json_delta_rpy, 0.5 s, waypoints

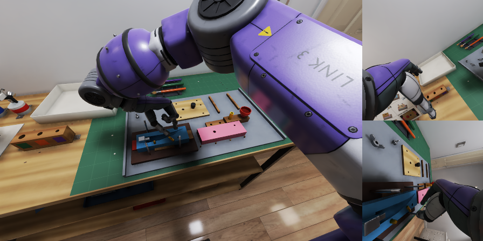R 437 -50 96, -55 -37 -75, 55 -84 1, 9, tips 15 30 124, 15 64 125, 6 44 74, -10 40 66. L 477 353 328, 0 0 -100, -100 0 0, 96, tips 15 12 123, 21 -106 124, 4 -106 125, -13 -107 122. Base. Head -14 48. Camera 176 -19 427, 65 -16 -74, -24 -97 0

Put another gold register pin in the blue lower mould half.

{"right": {"position": {"x": 1.6, "y": 8.0, "z": -6.2}, "rotation": {"roll": -1.7, "pitch": 3.5, "yaw": 0.9}, "grip": 0.11, "thumb": {"thumb_x": 0.1, "thumb_y": -1.3, "thumb_z": -0.1}, "index": {"index_x": -0.2, "index_y": 1.3, "index_z": 0.0}, "middle": {"middle_x": 0.0, "middle_y": -0.1, "middle_z": 0.0}, "ring": {"ring_x": 0.0, "ring_y": 0.0, "ring_z": 0.1}}, "left": {"position": {"x": -0.3, "y": 0.2, "z": -0.2}}, "base": {"forward": 0.0, "left": -0.1, "turn_left": 0.0}}
